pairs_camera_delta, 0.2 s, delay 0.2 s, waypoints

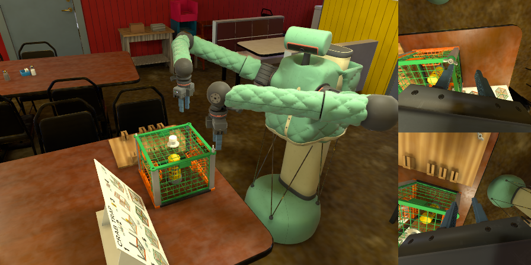R -74 -123 1424, -1 85 52, 57 -42 70, 34. L 70 40 1117, 0 85 52, 13 52 -84, 50. Camera 903, 0 -85 -53

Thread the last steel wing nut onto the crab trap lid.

R: position x=-45 y=-28 z=+101 rotation rx=+0.1 ry=-14.3 rz=-9.3 | L: position x=-12 y=-9 z=+42 rotation rx=-0.1 ry=-23.8 rz=-14.9
